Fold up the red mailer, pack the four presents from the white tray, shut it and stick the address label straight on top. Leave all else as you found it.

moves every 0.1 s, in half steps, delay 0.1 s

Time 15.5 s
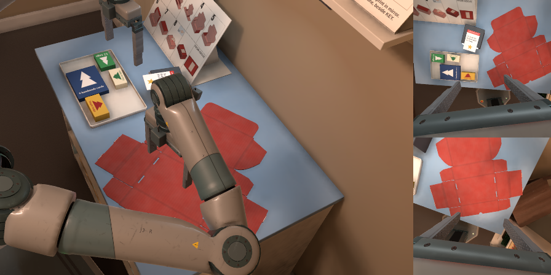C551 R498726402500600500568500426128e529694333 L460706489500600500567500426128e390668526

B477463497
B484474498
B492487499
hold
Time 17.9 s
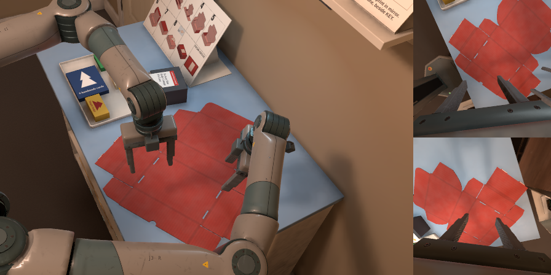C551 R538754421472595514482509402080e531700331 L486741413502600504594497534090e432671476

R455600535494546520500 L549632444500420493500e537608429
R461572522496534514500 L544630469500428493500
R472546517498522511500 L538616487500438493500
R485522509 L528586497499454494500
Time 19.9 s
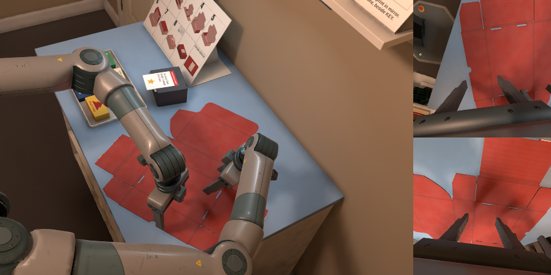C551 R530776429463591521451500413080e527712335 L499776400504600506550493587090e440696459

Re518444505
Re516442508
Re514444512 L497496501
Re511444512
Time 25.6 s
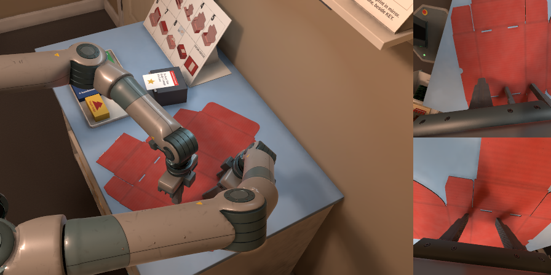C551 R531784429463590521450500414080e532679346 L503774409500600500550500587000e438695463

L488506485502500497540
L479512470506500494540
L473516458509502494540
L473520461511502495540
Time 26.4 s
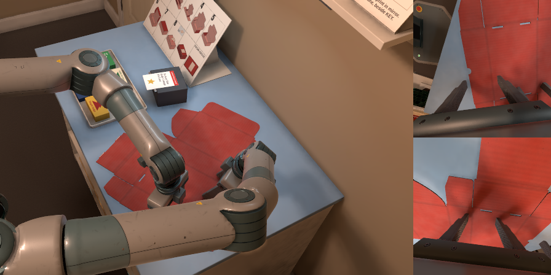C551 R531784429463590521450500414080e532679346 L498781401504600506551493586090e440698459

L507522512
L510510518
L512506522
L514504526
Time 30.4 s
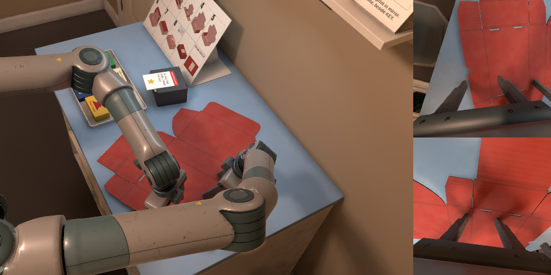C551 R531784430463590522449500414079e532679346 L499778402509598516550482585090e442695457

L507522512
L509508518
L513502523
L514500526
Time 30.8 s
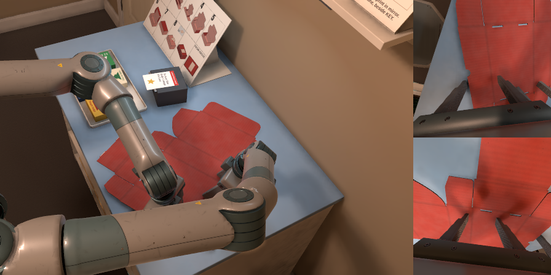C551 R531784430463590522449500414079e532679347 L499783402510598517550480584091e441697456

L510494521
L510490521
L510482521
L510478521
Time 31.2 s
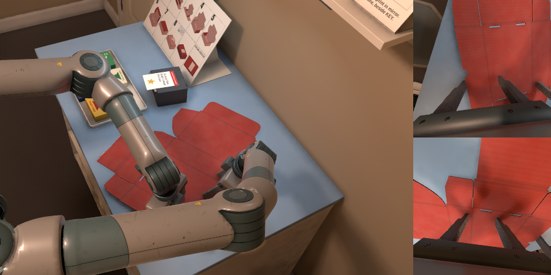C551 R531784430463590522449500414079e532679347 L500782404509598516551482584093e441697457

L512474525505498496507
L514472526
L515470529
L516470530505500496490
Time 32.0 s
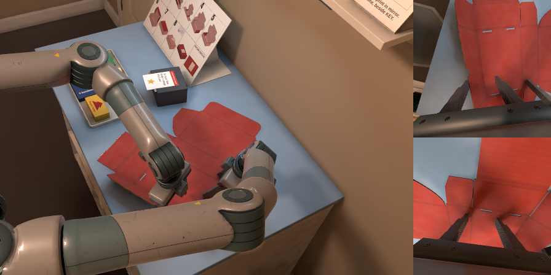C551 R531784430463590522449500414079e532679347 L502773408509599514551484585075e441691460

L506506513481500511500
R491530492 L499516504481500511460
R492524494 L498514499486500507460
R494518498 L498510499
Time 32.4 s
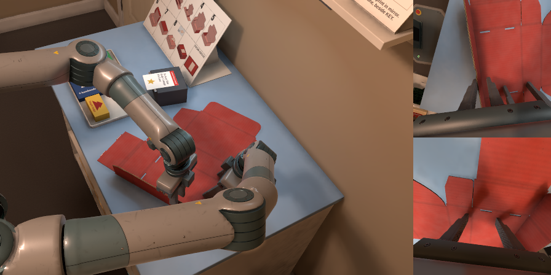C551 R531784430463590522449500414079e532679347 L503773410502600503551496586012e439693463

hold
Re497506512
L501510503
hold
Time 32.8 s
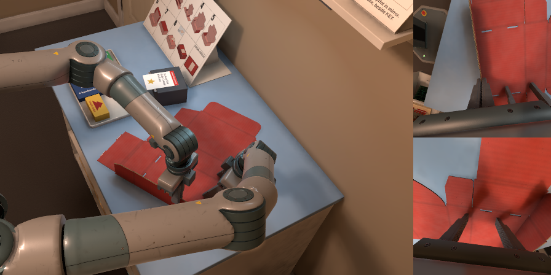C551 R531784430463591522449500414079e532679347 L503773410500600500551500586003e438694463

hold
hold
R494496498 L501504503
R493476496 L499498502500500500500
R491472492500502500500 L496498499500504500500
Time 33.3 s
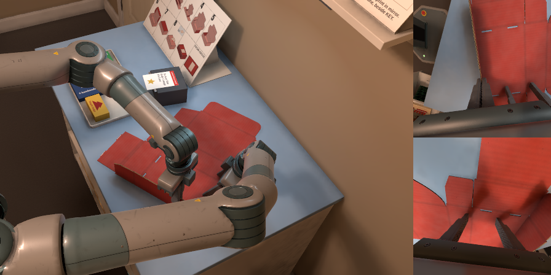C551 R531784430464591521449500414079e531678347 L503773410500600500551500586003e438694463

R493476486500508500500 L489498495500508500500
R489488476500514500500e507492464 L479498491500514500500
R488494468500518500500e509500453 L474498488499520502500
R487496465500520500500e509500443 L473498487499522502500
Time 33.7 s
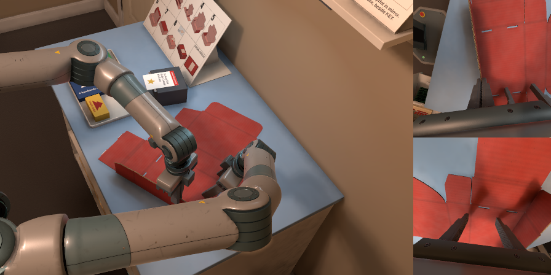C551 R530781428464591522446500416080e533674343 L502773409501600501554499584003e438693464

R487498465500522500500 L473498487499522502500
R485498464500522500500e507498449 L473500487499524502500
R485500464500522500500e506500447 L472500488499524502500
R484498463500522500500e504500450 L472500488499524502500
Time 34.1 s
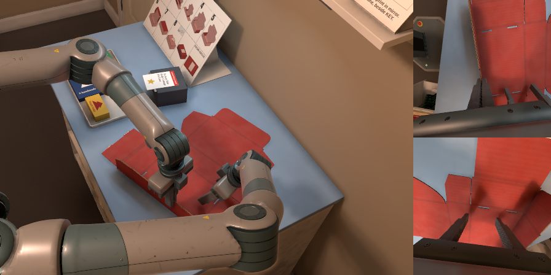C551 R528780422468591527436500423080e534673333 L498773407501600501565499576003e437693465

R483498465500522500500e504506450 L473500490499522502500
R484498470500520500500e503508456 L478500490499520502500
R488502478500514500500e502512468 L481500492499514502500
R493514488500508500500 L489500495499510502500
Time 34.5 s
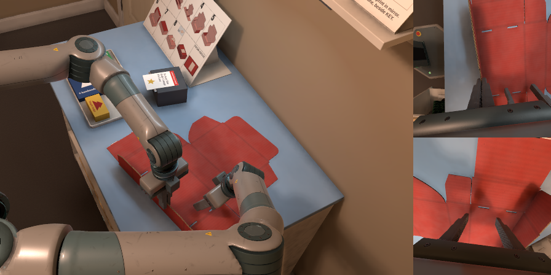C551 R526780416472591531426500433080e535672324 L494773405501600501574499567003e436693467

R498528496 L493498500500504500514
R500538500 L501490503506502492511
R500538500 L506484509514500483508
R498532499 L524480521522500474500
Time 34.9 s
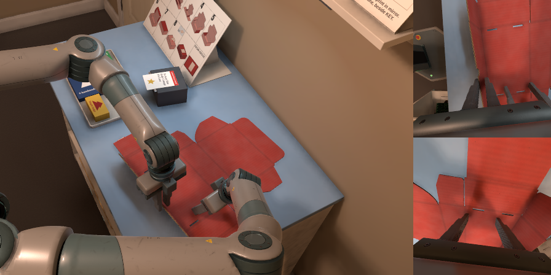C551 R525784414473591532424500435079e535675322 L493773405501600501577499564017e436692467

L540486534525500469508
L551500543525500469500
L551512543523500472500
L543522536521500476500
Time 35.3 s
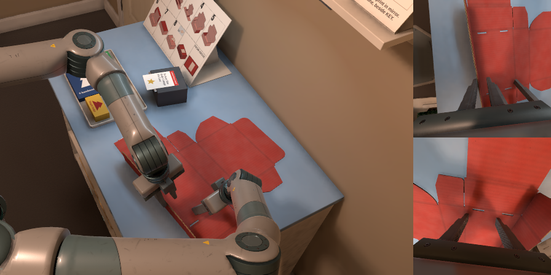C551 R526784414472590533424500435080e535676322 L498770409519597515575476562027e437688467

L530520532518504481500
L504484534514528497500
R497530498 L474444550511556517500
R497524498 L445438586507580529500
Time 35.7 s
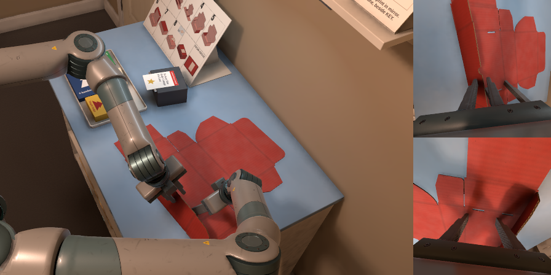C551 R526784414472590533424500435080e535676322 L503772414530592524574462555027e438687466

R498520496 L426458619506592535540
R498518496 L421490635504594534540e402442615
Re500506507 L428504634501592532540e402458601
L450516626500588526524e415480578
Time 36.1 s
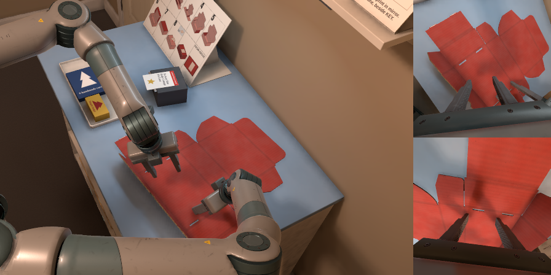C551 R526784415472590533423500436079e535676322 L493765432523596515597476509066e425675484

L485526617496582521500e439504553
L515536608495576518500
L533542603493574517500
L543544598493572514500
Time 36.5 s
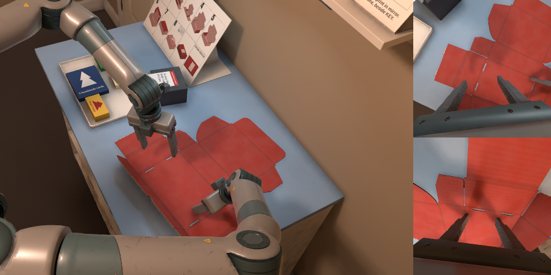C551 R526784415472590533423500436079e535675322 L489768453514599504591489461090e413673495

L546540586493566510500
L538532566496552507500
L525522543498536503500
L513512523499520502500
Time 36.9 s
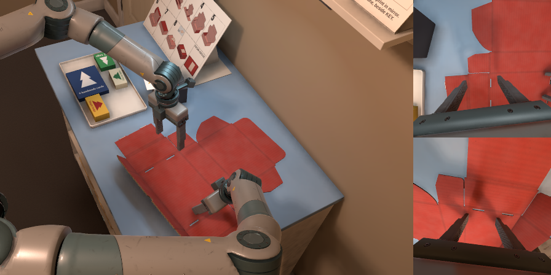C551 R526784415472590533423500436079e535675322 L496776468506600495570493429090e415681493

hold
hold
L500498500
hold
hold
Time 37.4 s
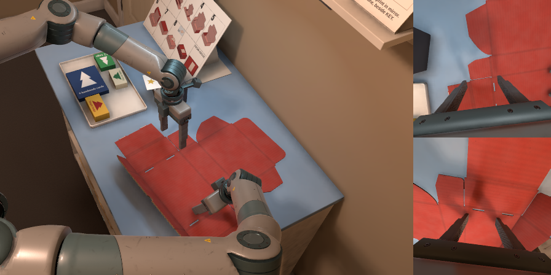C551 R526784415472590533423500436079e535675322 L498777471504600494563493423090e416683492

L490454475501468498460
L482414447503438499500
L479406412503420499500
L479436387503416499500
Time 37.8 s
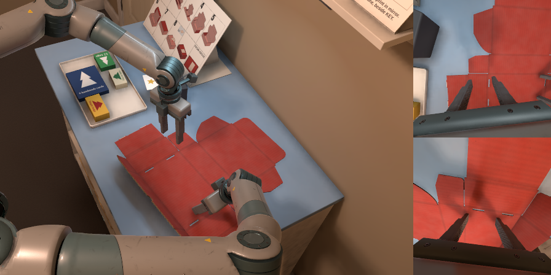C551 R526784415472590533423500436079e535675322 L496768466506600497579493438050e415678493

L481466370501416498500e539458466
L482480361499416497500
R498514496 L481486358499416497500
R498504496 L481488355498414496500
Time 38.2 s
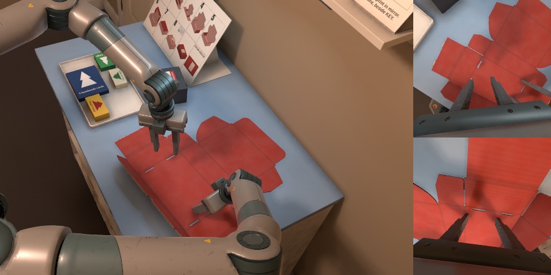C551 R526784415472590533423500436079e535675322 L493762443508600501598492484050e420668489

R498496496 L482492354499414494500
R498488496 L482496349498412492500
R497482498 L483508352498414492500
R496480499 L489552380498426492500
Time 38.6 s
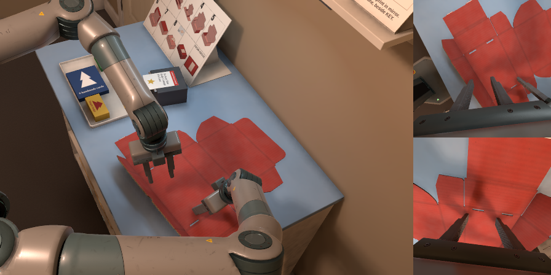C551 R526784414473591532424500435080e535675322 L491761421509599505595489529050e431666477

L495594413499444494500
L496598452498468496500e532570452
Re501504506 L492574473
L478536478
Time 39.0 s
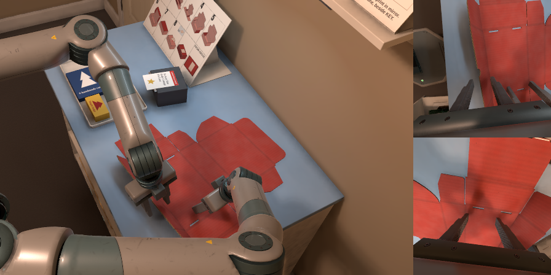C551 R526782414473591532424500435080e535673321 L490775403510599509577486562050e440675464

L464512474
L461504469
R496502499 L466498475500500500500
R494518498 L492480494
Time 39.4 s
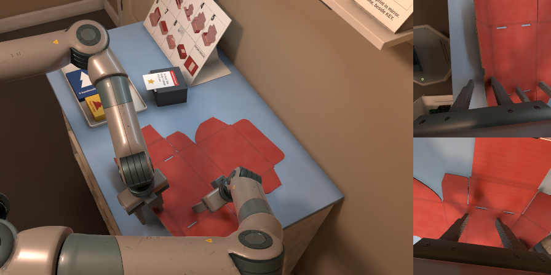C551 R525781414473591532424500435080e535673322 L485778399511599508577486562050e441677462

R491532499 L516464515
R491536499 L537460531
R493530500 L542468538
L549474542502500497500
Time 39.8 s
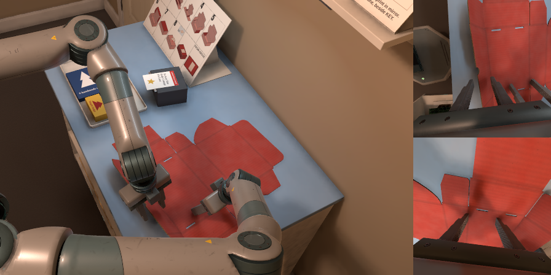C551 R525784414473591532424500435079e535675322 L488773401511599508577486562050e441674463

L553478547504500493494
R494532498 L555484548512500486500
L551494543515500481491
L543506536519500479500
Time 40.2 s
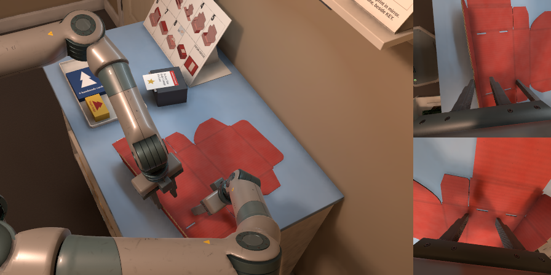C551 R525784414473591532424500435079e535675322 L496769408515598512576480562035e440672464

L538518533520500477491
L532528528517500478500
L521524523515504481500
L497486529513528499500
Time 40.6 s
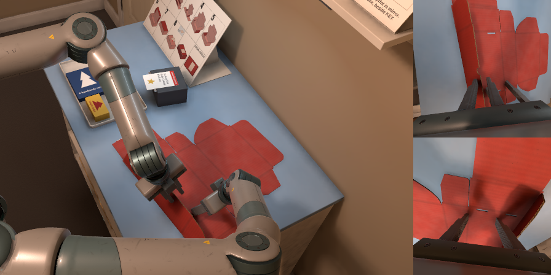C551 R525784414473591532424500435079e535676322 L503772413528593522573464559027e441672462

R493530500 L471446543511554517500
R493526500 L447438580508576527500
R493520500 L428460608505588532540e425420595
R493518500 L424488625502590533540e418426592
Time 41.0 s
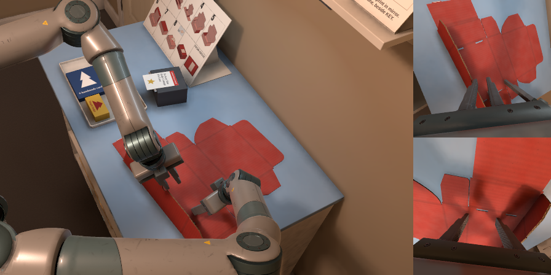C551 R525784414473591532424500435079e535676323 L498765422527594519590468530027e437664468

L434500624500586529540e419444583
L445510619500582526540
L474520612498576521540
L503530605498572518540
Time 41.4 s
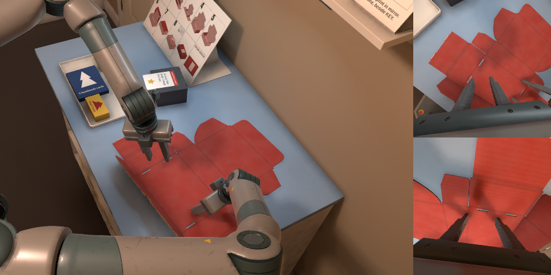C551 R525784414473591532424500435079e535675322 L487766444517598508597485480059e423654484

L525538600496570517523e474568536
L538540595495570516500e486590524
L545544592492570512500e492610519
L542540578492562509500e501596503
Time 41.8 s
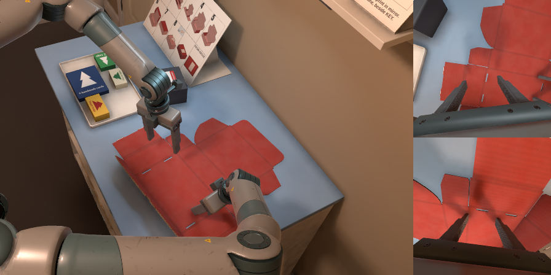C551 R525784414473591532424500435079e535675322 L491771459510599501584492446090e417664491

L531530559494546506500e506570494
L520516535498528503500
L509506515500514500500
L503502507
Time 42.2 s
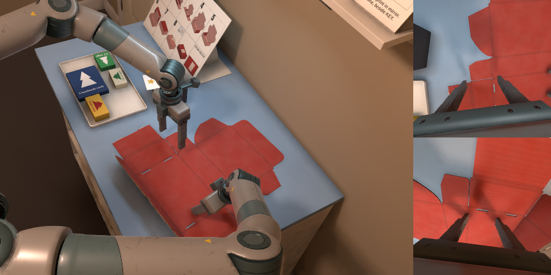C551 R525784414473591532424500435079e535675322 L497777470504600494564493423090e417677492

hold
L499500502
hold
L508500506
L522500514500502500500
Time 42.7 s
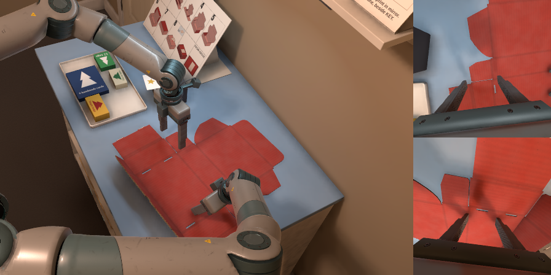C551 R525784414473591532424500435079e535675322 L497777471505600494563493423090e417678491

R493520500 L525516517
R493524500 L518542512
L507554504
L502546501
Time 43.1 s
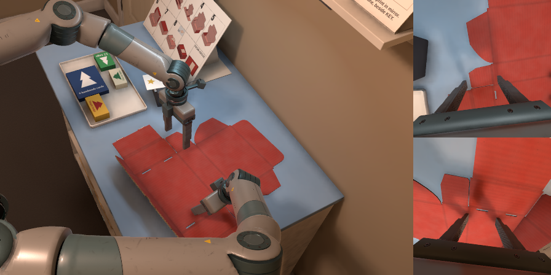C551 R525784414473591532424500435079e535675322 L501781473504600494562493422090e420681489

L503528495
L508514488
L511510483
R493526500 L516508479
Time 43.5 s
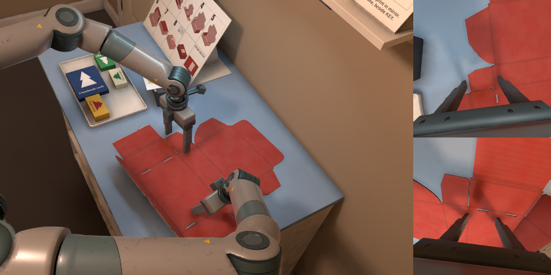C551 R525784414473591532424500435079e535675322 L501785473503600496562494422092e421685487

L516504479
L511498483
L506494487
L506488487
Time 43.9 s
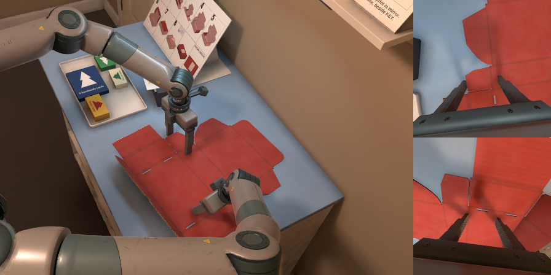C551 R525784414473591532424500435079e535675322 L503785472503600496563495422092e423685485

L506482487
L507478486
L510474485
L511468483
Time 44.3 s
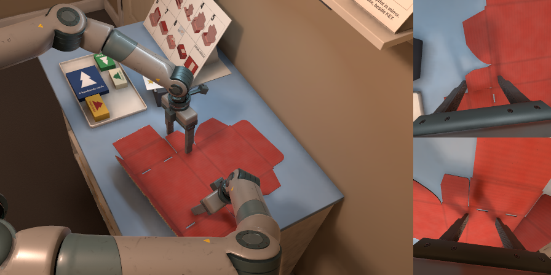C551 R525784414473591532424500435079e535675322 L503782471503600496562495422092e423683486

R493522500 L513464480
R493518500 L517460475
L520460470
L523462465
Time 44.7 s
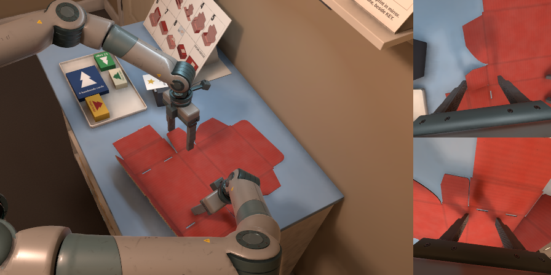C551 R525784414473591532424500436079e535675322 L504776470503600496562495422092e423680486

L524470463
L522480467
L501498491494502494500
L474516528491502492500
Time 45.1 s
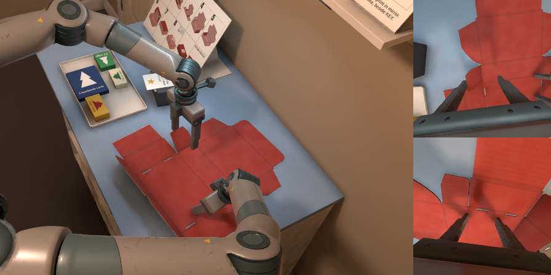C551 R525784414473591532424500436079e535675322 L507770466503600496562495422092e426676483

L459544547488500490500e446528553
L461568544487500491500
L482560519488500497500
L506536492487500506495
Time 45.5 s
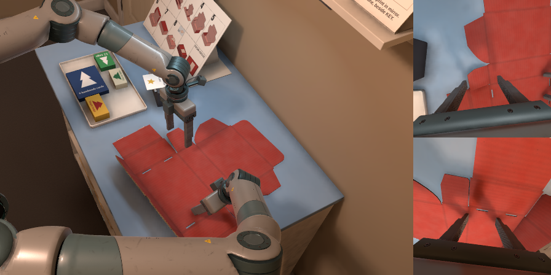C551 R525784414473591532424500436079e535675322 L502778472507599490561488422090e419679490

L520496477487500516500
L520468473490502527485
L519452474491502532500
L522450471491504532460
